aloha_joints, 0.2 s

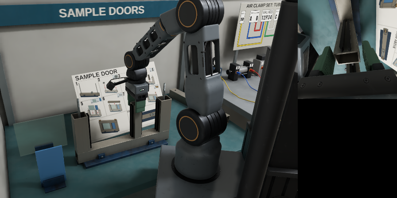R joints 45 3 129 0 48 -79, 291 -229 959, 0 0 -100, 56 -83 0, 58. Torso joints 473. Base. Camera 151 709 1453, 9 -89 -44, -99 -11 3
[0.782, 0.054, 2.259, 0.002, 0.831, -1.376, 0.61, 0.473, 0.000, 0.000, 0.000]

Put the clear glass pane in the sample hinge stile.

[0.770, -0.007, 2.204, 0.002, 0.947, -1.363, 0.61, 0.473, 0.000, 0.000, 0.000]
